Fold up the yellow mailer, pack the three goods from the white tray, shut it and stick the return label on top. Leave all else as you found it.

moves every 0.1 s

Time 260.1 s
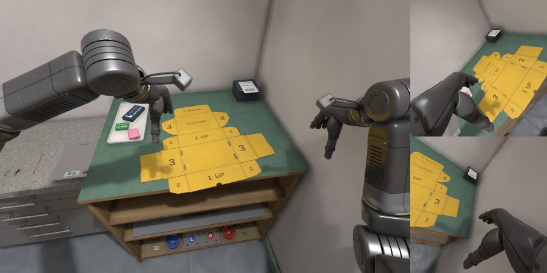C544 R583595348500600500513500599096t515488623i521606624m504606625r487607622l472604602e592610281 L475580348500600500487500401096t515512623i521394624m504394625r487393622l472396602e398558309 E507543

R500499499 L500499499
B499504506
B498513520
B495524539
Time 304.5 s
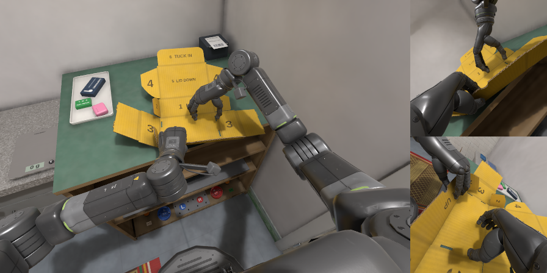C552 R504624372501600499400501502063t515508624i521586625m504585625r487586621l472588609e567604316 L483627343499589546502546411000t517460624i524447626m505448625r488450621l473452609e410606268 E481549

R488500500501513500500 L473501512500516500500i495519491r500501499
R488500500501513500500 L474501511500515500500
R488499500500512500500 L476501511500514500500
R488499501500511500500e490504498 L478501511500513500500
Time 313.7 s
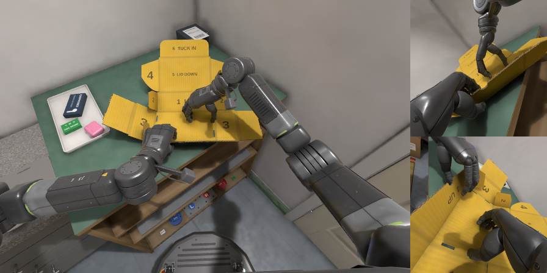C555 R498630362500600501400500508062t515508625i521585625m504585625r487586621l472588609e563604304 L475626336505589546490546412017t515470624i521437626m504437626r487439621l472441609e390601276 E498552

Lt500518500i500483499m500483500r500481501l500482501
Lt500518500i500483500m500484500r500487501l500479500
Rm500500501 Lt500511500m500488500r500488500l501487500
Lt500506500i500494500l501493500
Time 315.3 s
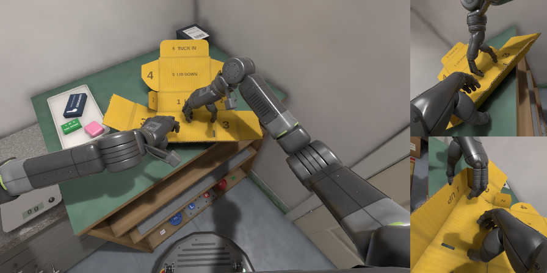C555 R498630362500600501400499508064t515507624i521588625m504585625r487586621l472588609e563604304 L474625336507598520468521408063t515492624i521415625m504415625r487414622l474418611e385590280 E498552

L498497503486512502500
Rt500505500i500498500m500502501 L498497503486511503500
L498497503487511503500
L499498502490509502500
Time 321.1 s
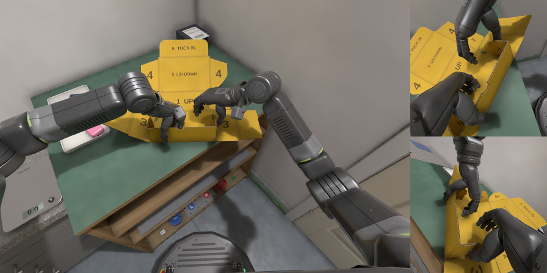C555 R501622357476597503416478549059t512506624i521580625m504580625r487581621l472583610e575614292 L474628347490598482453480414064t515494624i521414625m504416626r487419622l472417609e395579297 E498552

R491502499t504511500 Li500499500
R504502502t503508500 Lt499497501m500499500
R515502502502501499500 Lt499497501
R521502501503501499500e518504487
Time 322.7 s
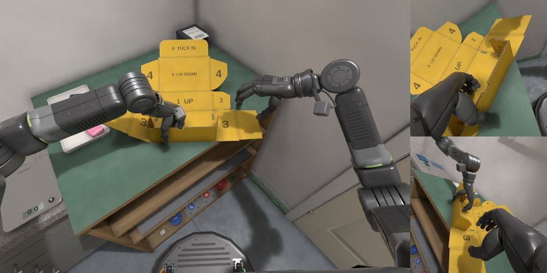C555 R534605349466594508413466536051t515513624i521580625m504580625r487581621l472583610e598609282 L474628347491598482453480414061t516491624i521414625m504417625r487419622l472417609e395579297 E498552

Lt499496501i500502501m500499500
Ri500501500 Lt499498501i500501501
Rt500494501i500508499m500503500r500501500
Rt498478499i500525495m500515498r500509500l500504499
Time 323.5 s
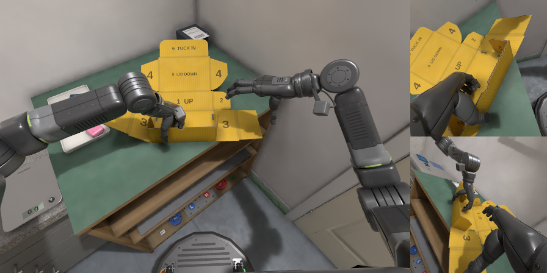C555 R534605349466594507413466536096t514468611i521624611m504625612r488620612l470615594e598609282 L474628347491598482453480414064t516494624i521414625m504416625r487419622l472417609e395579297 E498552

Rt501494494i500507495m500507495l500510491
Rt501498497l500506494
R499501503498501500500r500502498 Li500501500
R498500508490505503500l499504496 Lt499496500
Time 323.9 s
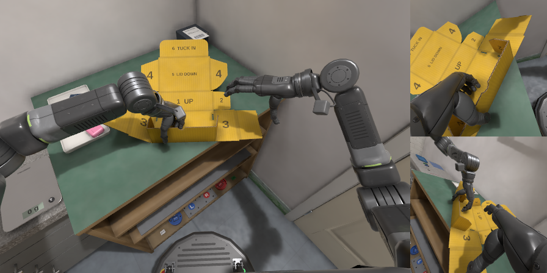C555 R534605350466594505414466538096t515464606i521629607m504630608r487631605l470624585e598609282 L474628347491598482453480414064t516494624i521414625m504416625r487419622l472417609e395579297 E498552

R496500514481509506500 Lm500499500
R495500518476512508500 Lt499497500i500500501
R496501519475513508500
R496501518476513508500
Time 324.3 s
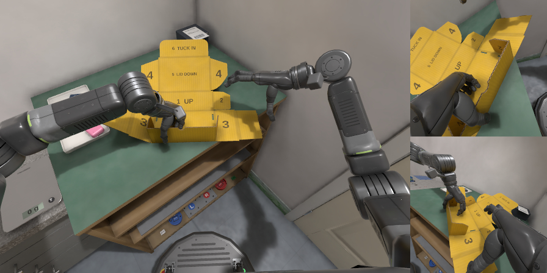C555 R532605355454587482426473561096t515464606i521629607m504630608r487631604l470624585e594607287 L474628347491598482453480414065t516494624i521414625m504415625r487419622l472417609e395579297 E498552

R496501517476513508500 Lt499497500
R496501517476513508500 Li500499500
R496501517476512508500
R496501517476512508500
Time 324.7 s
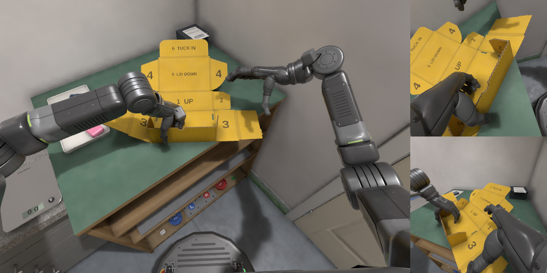C555 R531604360442574466438487578096t515464606i521629607m504630608r487631604l470624585e590605292 L474628347491598482453480414065t516494624i521414625m504415625r487419622l472417609e395579297 E498552

R496502516476513508500
R496502516476513508500 Lt499498501
R496502516476513508500
R496502516475513508500
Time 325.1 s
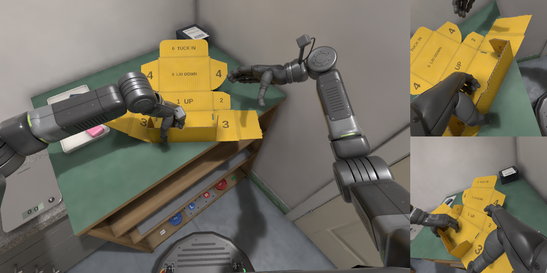C555 R529603366427552455453510588096t515464606i521629607m504630608r487631604l469624584e587604295 L474628347490598482453480414066t516496624i521414625m504415625r487419622l472417609e395579297 E498552

R497502515475513508500
R496502515476512508500 Lt500492501i500501501
R495502514476512508500 Lt500489500i500502501m500501500
R495502514475513508500 Lt500489500
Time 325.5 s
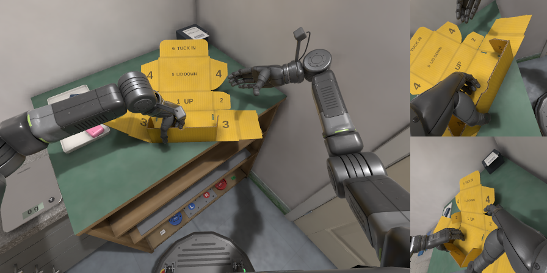C555 R527603372413524456467540586096t515464606i521629607m504630608r487631604l469624584e583603298 L474628347490598482453480414064t516493624i521414625m504416625r487419622l472417609e395579297 E498552

R496502514476513508500
R496502514476513508500 Lt499495501
R496502513476512508500 Lt499497501i500501501m500499500
R495502513475512508500 Lt499498500
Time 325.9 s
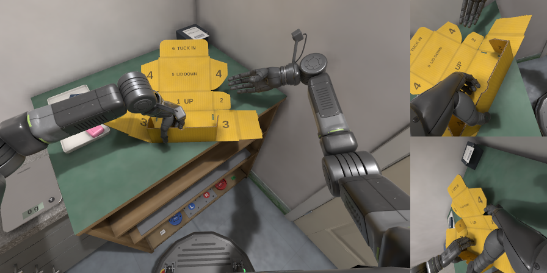C555 R526602378405500468476564573096t515464606i521629607m504630608r487631604l469624584e581604298 L474628347491598483453480414064t516494624i521414625m504416625r487419622l472417609e395579297 E498552

R495502513475513508500 Lt499497500i500500501
R495502513476513508500
R495503512476512507500 Lt499498501i500499500
R495506515479511507500
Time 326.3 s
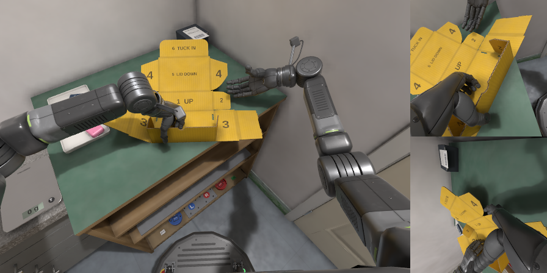C555 R524602384402482488478583552096t515464606i521629607m504630608r487631604l469624584e579605299 L474628347491598483453480414065t516495624i521414625m504415625r487419622l472417609e395579297 E498552

R494511518483509505500
R489515518490505503500
R482516515 Lt499492500i500501500m500501500
R473512509 Lt500489500i500503501
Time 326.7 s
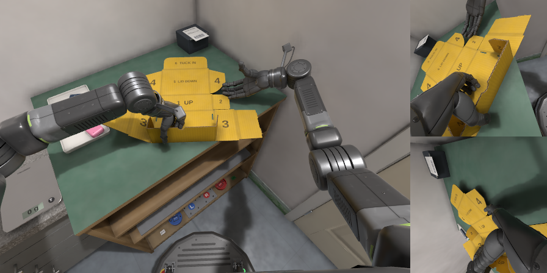C555 R520607391403477497478588543096t515464606i521629607m504630608r488631605l469626582e574603302 L474628347490598482453480414065t516494624i520414625m504416625r487419622l472417609e395579297 E498552

R466507503l500500499
R460503499l500499502 Lt499493501i501502501
R458505492502498502500 Lt499495501i502500501
R466508471518493502500 Lt499496501m500499500
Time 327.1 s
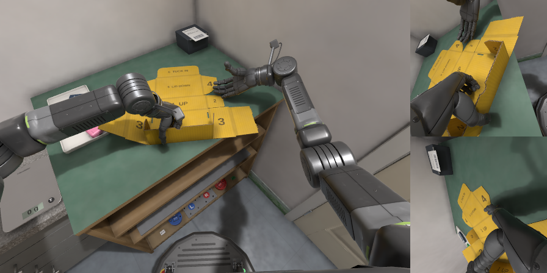C555 R510606391401485495484585550096t515464606i521629607m504630608r487631604l467632573e569602304 L473628347490598483454480413064t516496624i518417625m504416625r487419622l472417609e394579297 E498552

R478512450534489500500
R486515444536488501500l502493512 Lt499494500i503496500
R489514450530490503500l502492513
R493512458526490507500l502490515 Lt499495500
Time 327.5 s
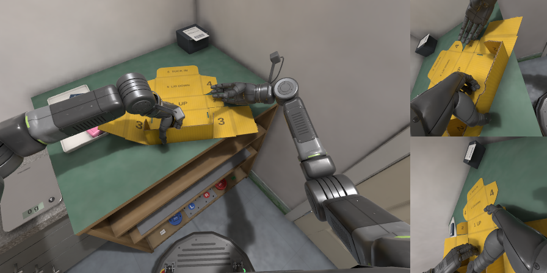C555 R509611372403501478481550585096t515464606i521629607m504630608r487631604l466632571e574616289 L473628346490598483454480413063t517495624i519417625m504416625r487419622l472417609e394579297 E498552

R497510463524488510500l503488517
R499510469524486511500l503487519 Lt498497501
R500512474524486509500l504486520
R500513482521489506500l502491511 Lt499497501
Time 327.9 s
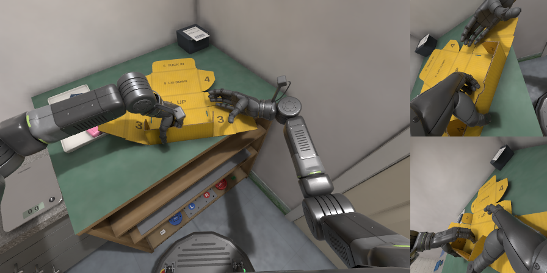C555 R510614361406503465466520592096t515464606i521630607m504630608r487631604l469621588e573623280 L474628347490598483454480414066t516496624i519416624m504415625r487419622l472417609e395579297 E498552

R503511491518494501500l500502498
R501510494516497499500
R501510495516499498500
R500511496514499497500l500504496 Lt499494501
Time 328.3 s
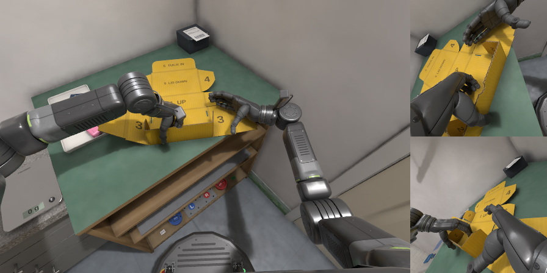C555 R512619358409514462461494592096t515464606i521630607m504630608r487631604l469623586e571624278 L474628347490598482454480414066t516497624i519416624m504416625r487419622l472417609e395579297 E498552

R500512497511499496500 Lt499493501
R499513499508500496500
R498513500505503497500 Lt500490500i501499501
R496509500502508499500 Lt500489500
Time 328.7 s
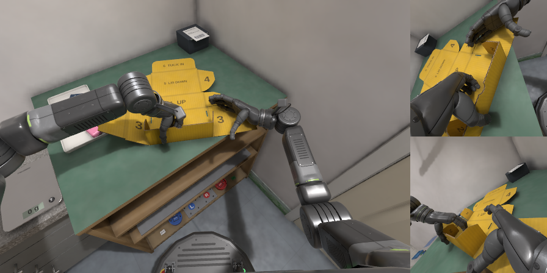C555 R511624357409522466462486592096t515464606i521630607m504630608r487631604l470624585e571625276 L474628347490598482454480414064t516495624i519416624m504416625r487419622l472417609e395579297 E498552

R494505499500512501500
R493503498499514501500 Lt499494501
R493502499499515501500e502510474 Lt499496501i502498501
R493502500500514502500e507507476 Lt499497501
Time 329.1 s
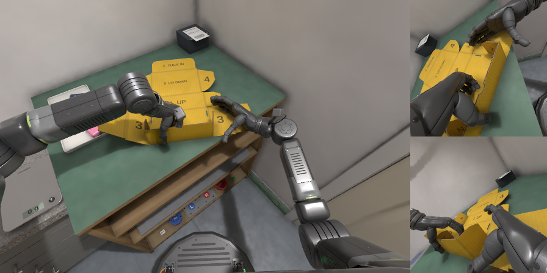C555 R509624357403521485481486597096t515464606i521630607m504630608r487631604l470624585e570630266 L474628347490598483454480414064t516495624i519416625m504416625r487419622l472417609e395579297 E498552

R494502500500514502500e505506478 Li502497501
R494501500499513502500e505505480 Lt499496501
R495501500498512503500e506504483
R495502500498510503500e504503485
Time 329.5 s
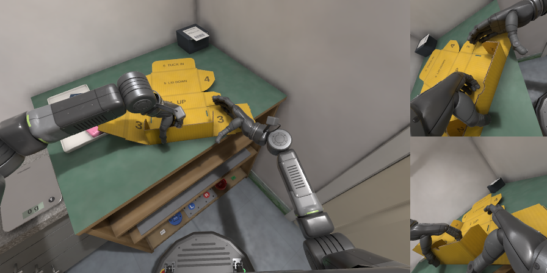C555 R507624357402517502499487599096t515464606i521630607m504630608r487631604l470624585e571631259 L474628347490598483454480414066t515498624i519417625m504416625r487419622l472417609e395579297 E498552

R496503500498508503500
R496506500499505502500 Lt500491500i502498500
R497510500499503502500 Lt500489500i502499500
R497512500499501502500e500501495 Li502499501
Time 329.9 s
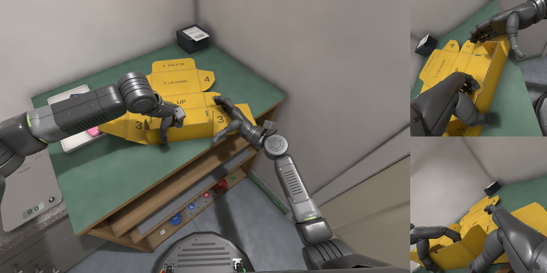C555 R507624357402516508506486599096t515464606i521630607m504630608r487631604l470624585e570632256 L474628347490598482454480414063t516494624i519416624m504415625r487419622l472417609e395579297 E498552

R497514500e502501496 Lt499494501
R497514500l499502498e501501496 Lt499496501i502498501
R498514500 Lt499497501
Rl499502498
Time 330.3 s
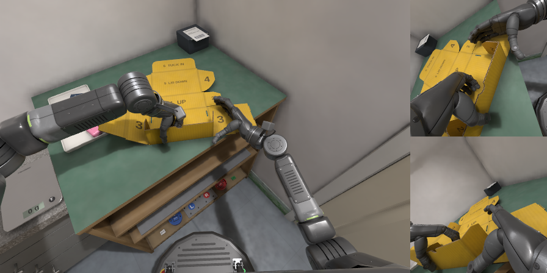C555 R506625358402519509506484599096t515464606i521630607m504630608r487631604l469625583e573632257 L474628347490598483454480413064t515495624i519416625m504415625r487419622l472417609e396580298 E498552

Lt500496500
R498512500 Lt500496500
L499510498t500490500i502501500m500501500
Rl500501499 L499502497
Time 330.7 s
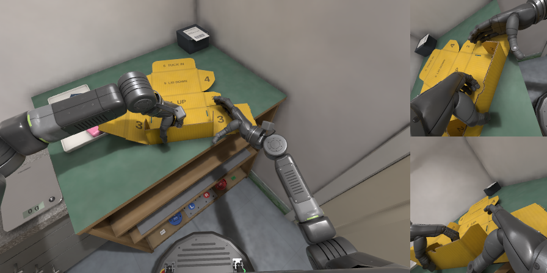C555 R506625358402519509506484599096t515464606i521630607m504630608r487631604l469625583e573632257 L474628347490598482454479414062t516492624i519415625m504416625r487419622l472417609e396579298 E498552

L499490495i502501501
L500475495497501501500t500490500i501506501m500504500r500502500l500502500
L499462497499501500500t500491500i500506500m500505500r500504500l500504500e504479510
L498459497499502499500t500491500i500506500m500506500r500504500l500504500e504477510
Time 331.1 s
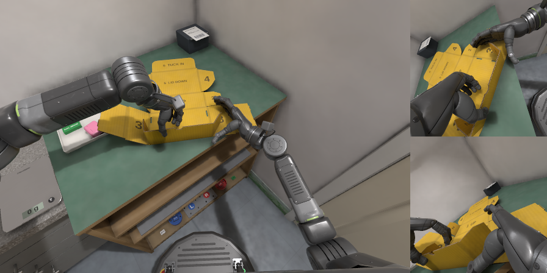C555 R506625357402519509506484599096t515464606i521630607m504630608r487631604l469626582e573632256 L474617344489597480453477415046t516481624i521421625m504420625r487422622l472420609e395575299 E498552

Rl500499501 L493462503500506498500t500490499i500506500m500506500r500505500l500505500
L487472511501512495500t499490498i500507499m500506499r500505500l500505500
L485484514501513495500t500490498i500508499m500507499r500506500l500505500
Rl500499502 L490495509500508497500t499505501i500501500m500500501r500501500l500501500
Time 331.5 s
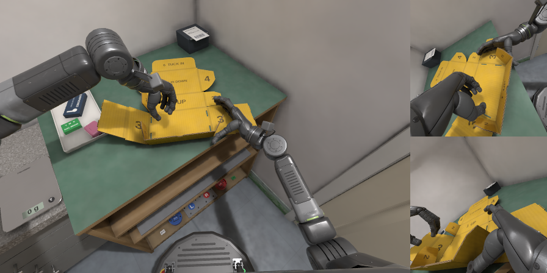C555 R506625357402519509506484599096t515464606i521630607m504630608r487631604l469625583e573632256 L470606347491598482440481422026t516470622i521430625m504428624r487428622l472426609e392570297 E498552

Lt499506502i500501501m500503501r500502500l500502500
Lt500496500i500503500m500501500
R499501501500500500500l500500499 L499501501t502478494i500511497m500506498
Lt503467488i500517495m500509497
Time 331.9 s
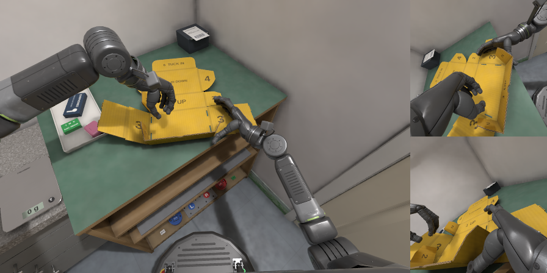C555 R507625357403523510506483598096t515464606i521630607m504630608r487631604l470624584e574632256 L470606347491598482440480423012t516461621i521436623m504431624r487429622l473427609e391569297 E498552

Lt502476490i500514496m500509498
Lt501489495m500507499
Rl500501500 Lt501496498m500503500
Lt498524508i500492503m500495503r500503500l500503500
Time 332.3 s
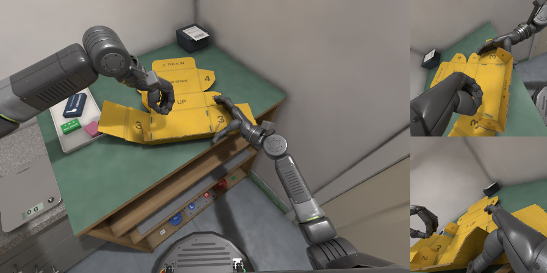C555 R507625357403520510507484598096t515464606i521630607m504630608r487631604l469625583e573632255 L469606347491598482440480423000t517450617i521441623m504439623r487429622l473427609e391569296 E498552

R498502499499499502500 Lt498527508i500489503m500491503r500501500l500501500
R497507498497499506500 Lr500499500
R497511497496498509500 L497501503501502499500l500499500
R496512497 L487500514502512495500r500499500l500499500
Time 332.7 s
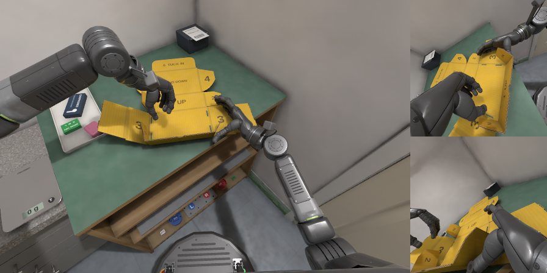C555 R507624358402516509507485599096t515464606i521630607m504630608r487631604l469625583e572632256 L469606348491598483439481423030t515476624i521431625m504430625r487429622l473428609e391569297 E498552

L475500526503522491500
L468499534503528489500
R496513498496499506500 L468499535503529488500
L469499536504529488500
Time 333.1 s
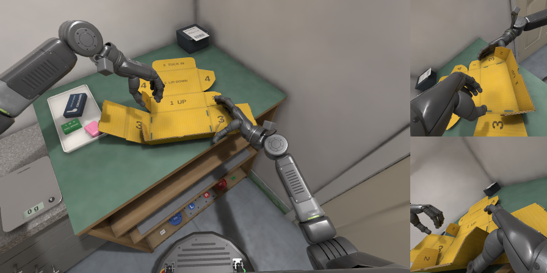C555 R507624358402518509506485599096t515464606i521630607m504630608r487631604l469625583e573632256 L459605360500599488415494448031t515476625i521430625m504430625r487429622l473428609e390572295 E498552

L469501535504528489500
L472503534504526491500
L476506533503521492500
L484513530502513495500
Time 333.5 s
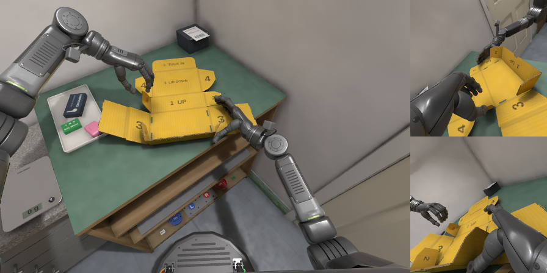C555 R507624358402518509506485599096t515464606i521630607m504630608r487631604l469625583e573632256 L449605373511599491402509481031t515476625i521430625m504430625r487429622l473428609e400571303 E498552

L490517526
L495513516
L496507507501500501500
hold
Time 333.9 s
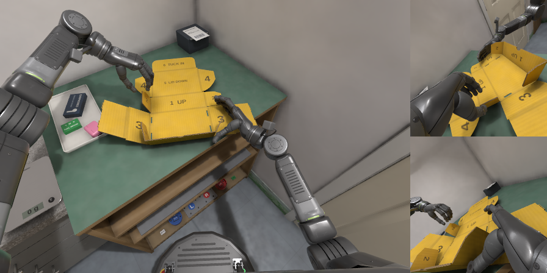C555 R507624358402518509506485599096t515464606i521630607m504630608r487631604l469625583e573632256 L447609380512599491402511486031t515476625i521430625m504430625r487429622l473428609e409569308 E498552

L498502501
hold
L498507501501500498500
L497516500502501495500
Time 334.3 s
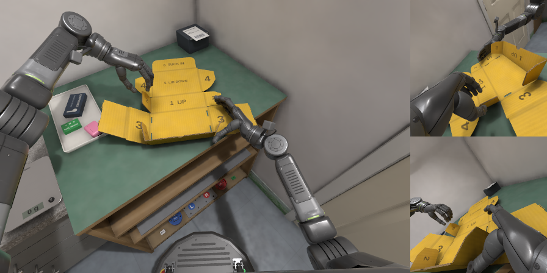C555 R507624358402518509506485599096t515464606i521630607m504630608r487631604l469625583e573632256 L446610380513599492402512486031t515476625i521430625m504430625r487429622l473428609e409570308 E498552

Rl500499501 L497521499503501494500
L498521499502500495500
L499519500501500497500
Rl500499501 L501518500
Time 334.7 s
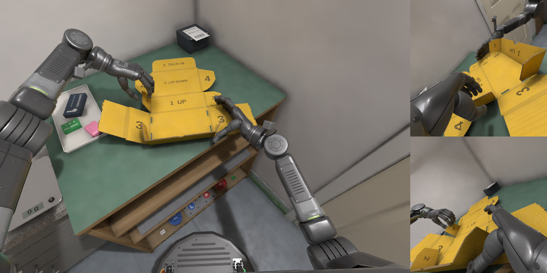C555 R507624358402518509506485599096t515464606i521630607m504630608r487631604l470624584e573632256 L446618379519598495403519488031t515476625i521430625m504430625r487429622l473428609e408575306 E498552

L502513501
L500507501
hold
hold
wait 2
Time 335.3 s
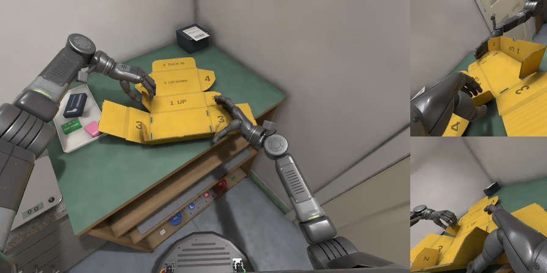C555 R507624358402518509506485599096t515464606i521630607m504630608r487631604l470623585e573632256 L447620379519598495403519488031t515476625i521430625m504430625r487429622l473428609e408577306 E498552

Rl500501500
L499502502
Rl500501499 L499503503
Rl499502498
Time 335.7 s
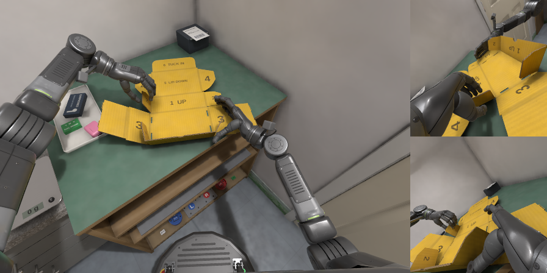C555 R507624358402518509506485599096t515464606i521630607m504630608r487631604l470624585e573632256 L447621379519598495403519487031t515476625i521430625m504430625r487429622l473428609e409577306 E498552

hold
Rl499502498
Rl499502498
Lt500497500i500502500m500503500r500503500l500502500
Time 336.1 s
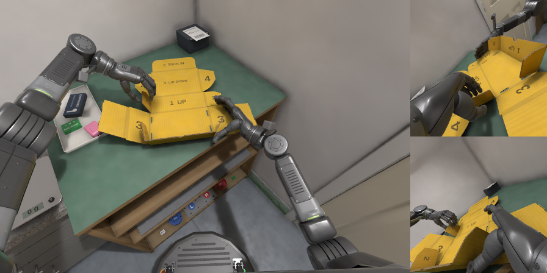C555 R507624358402518509506485599096t515464606i521630607m504630608r487631604l469626582e573632256 L447621379519598495403519488031t515476625i521430625m504430625r487429622l473428609e409577306 E498552

Lt500494500i500505500m500505500r500505500l500505500
Li500505500m500505500r500505500
Rl500501499 Lt500495500i500505500m500505500r500506500l500505500
Lt500495500i500505500m500505500r500506500l500505500
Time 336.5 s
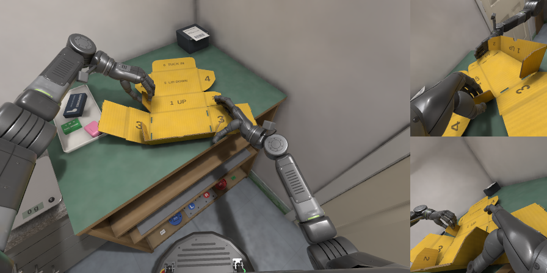C555 R507624358402518509506485599096t515464606i521630607m504630608r487631604l469626582e573632256 L447621379519598495403519488018t515470625i521436625m504437626r487436622l473434609e409577306 E498552

Lt500495500i500505500m500505500r500506500l500505500
Lt500495500i500505500m500506500r500506500l500505500
Rl500500501 Lt500495500i500506500m500506500r500506500l500505500
Lt500495500i500506500m500506500r500506500l500505500
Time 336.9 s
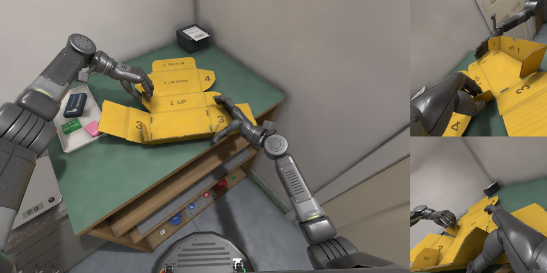C555 R507624358402518509506485599096t515464606i521630607m504630608r487631604l469626583e573632256 L447621379519598495403519488005t515464625i521443626m504444626r487444622l473440609e409577306 E498552

Rl500499501 Lt500495500i500506500m500506500r500506500l500505500
Lt500495500i500506500m500505500l500505500
Rl500501498 Lt500497499i500502499m500501499r500502499l500507500
Rl499502498 L499502501501500500500t501491497i499503498m500501498r501502499
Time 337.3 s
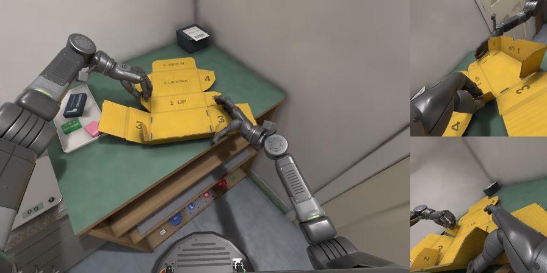C555 R507624358402518509506485599096t515464606i521630607m504630608r487631604l470623585e573632256 L447621379519598495403519488000t515463625i521447626m504447626r487447622l472447609e409577306 E498552

L500501499504500501500t502486494i499504497m500502497r501503499
Rl499502497 L500500497509500503500t502486494i499506497m500503498r501502499e478506486
L501498493513499505500t501487495m500504498r500503499l500501500
L502498490517499506500i500507498
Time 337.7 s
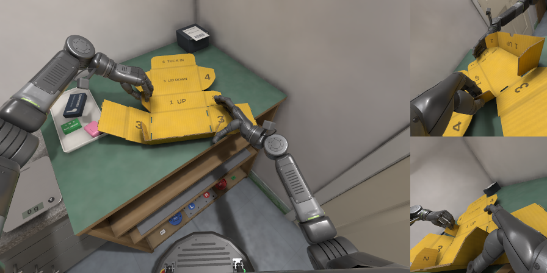C555 R507624358402518509506485599096t515464606i521630607m504630608r487631604l469626582e573632256 L448620377514599509402515490000t515460624i521447625m504446625r487447622l473450609e401579301 E498552

L503499488520498507500
L504499486522498507500r501504498
L505499485520498507500
L506500485516498507500
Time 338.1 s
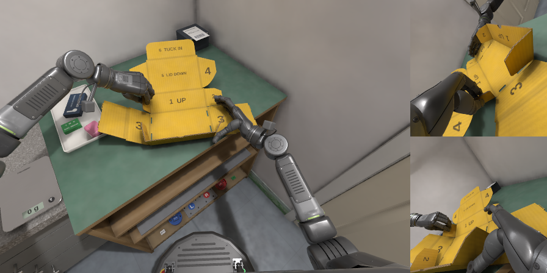C555 R507624358402518509506485599096t515464606i521630607m504630608r487631604l469626582e573632256 L449619373503593537401507490000t515461624i521447625m503447625r487447622l473450609e388582289 E498552

L505502486512498506500
L504504487509498505500
L503505488507498503500
L502507488506499502500m501503499r500502499e493499492
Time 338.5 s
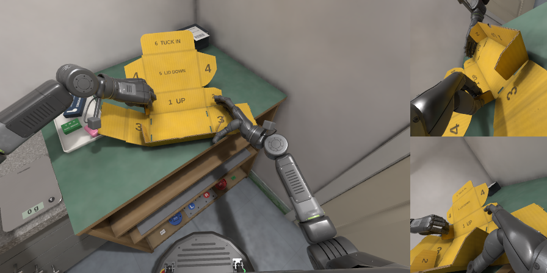C555 R507624358402518509506485599096t515464606i521630607m504630608r487631604l469626582e573632256 L451619368496587549401502487000t514461624i521447625m503447625r488448621l473450609e382582282 E498552

L501508488506500502500
Rl500500501 L501510489506501502500
R496512498 L501510491505501501500
L500511492504500501500
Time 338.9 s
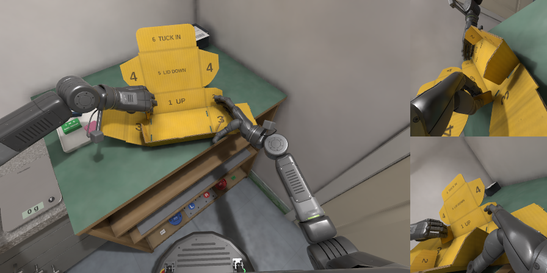C555 R507624358402518509506485599096t515464606i521630607m504630608r487631604l469626583e573632256 L452620364494582558401501488000t513461624i521447626m504447625r487448621l473450609e379582278 E498552

L499511493503500501500t504487496
L499511495502500501500
L499510497501500500500
L498509499500500500500
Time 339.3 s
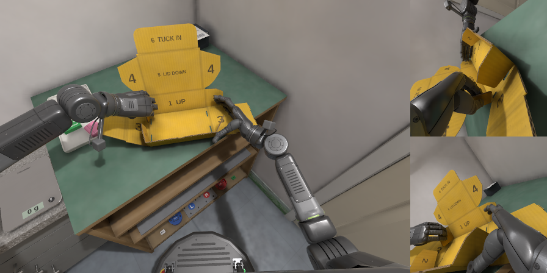C555 R507624358402518509506485599096t515464606i521630607m504630608r487631604l469625583e573632257 L452621362494578562401501488000t513460624i521447626m504447625r487448621l473450609e377583275 E498552

hold
hold
Rl500499501 L498507501t505487496i499507497
hold
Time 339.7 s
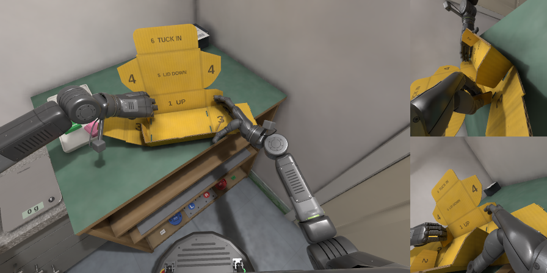C555 R507624358402518509506485599096t515464606i521630607m504630608r487631604l469625584e573632257 L452621362494578562401501489000t513460624i521447625m504447625r487448621l473450609e377583274 E498552

hold
R496506498l501499502
R497500498
R500495499l501499501
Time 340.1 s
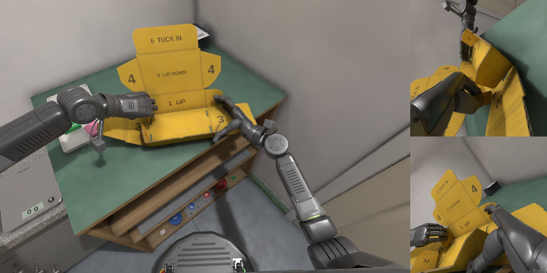C555 R507623357402517508505487599096t515464606i521630607m504630608r487631604l470624585e573631256 L452621361494578562401501489000t514460624i521447625m504447625r487448621l473450609e377583274 E498552

R506491499l500501499
R519492501 Lt506487495
R531495504
R537498507500499501500l500501499
